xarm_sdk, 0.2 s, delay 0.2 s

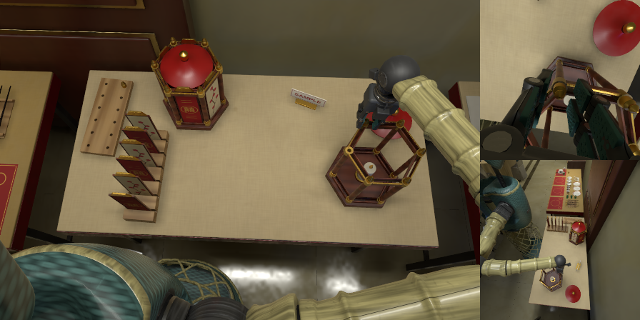R 693 -509 274, 1 0 -100, 6 -100 0, 32. Base. Camera 157 -255 1252, 33 8 -94, 19 -98 -1
arm.set_servo_cartesian([693.1, -508.9, 273.9, 179.9, -0.8, 3.6])
arm.set_gripper_position(243)
base.move(0.0, 0.0, 0.0)

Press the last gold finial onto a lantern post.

arm.set_servo_cartesian([693.1, -455.9, 323.9, 179.8, -0.7, 3.6])
